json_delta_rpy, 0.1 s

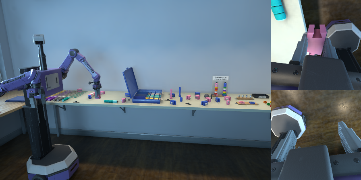R 350 -482 250, 0 0 -100, 0 -100 0, 94. L 472 270 121, 1 0 -100, -28 -96 0, 34. Base. Camera 1306 -1584 641, -21 95 -23, 98 21 -3

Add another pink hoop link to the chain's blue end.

{"left": {"position": {"x": -19.5, "y": 20.7, "z": 0.6}, "rotation": {"roll": -0.1, "pitch": -0.1, "yaw": -3.0}, "grip": 0.00}}
